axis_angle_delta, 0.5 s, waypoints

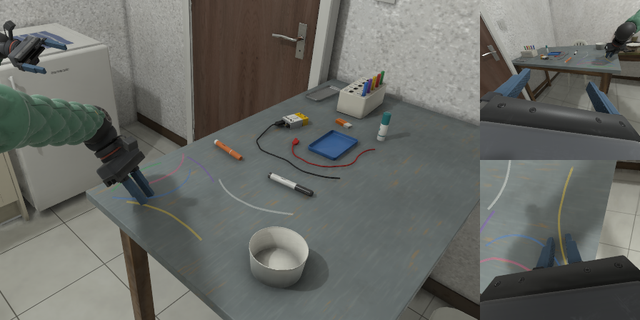R 738 -566 35, 21 -54 -82, -93 -37 0, 22. L 870 49 195, 40 -91 -7, -86 -35 -36, 110. Camera 292 -1208 636, 66 52 -54, 64 -77 4

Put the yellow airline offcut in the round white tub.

right position: 0.0 0.0 -2.2
left position: 0.0 0.0 0.0; rotation: -0.74 -0.67 -0.04 0.1
